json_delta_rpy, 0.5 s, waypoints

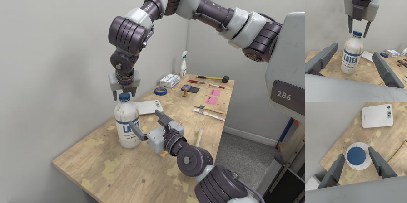R 548 -386 265, 7 -54 -84, -99 -13 0, 68. L 488 -226 241, 37 -93 0, -93 -37 0, 104. Camera 561 192 548, -21 -85 -49, -97 25 -2

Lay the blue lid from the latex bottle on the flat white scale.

{"right": {"position": {"x": -0.9, "y": -0.4, "z": -1.2}, "rotation": {"roll": 0.0, "pitch": 0.1, "yaw": -5.5}}, "left": {"position": {"x": -0.5, "y": -0.6, "z": -0.3}, "rotation": {"roll": 0.1, "pitch": 0.0, "yaw": 0.0}}}
